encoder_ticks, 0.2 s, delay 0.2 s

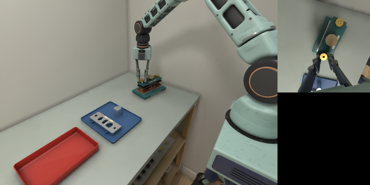R joints 26 47 10 80 -9 55 48, 576 -199 119, -1 0 -100, -88 -47 1, 26. Torso joints 433. Base. Camera 98 471 514, 51 -68 -52, -80 -61 1
2348,2583,2163,2959,1945,2669,2594,26,433,0,0,2048

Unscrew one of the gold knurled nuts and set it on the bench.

2344,2540,2163,3002,1946,2662,2598,0,433,0,0,2048
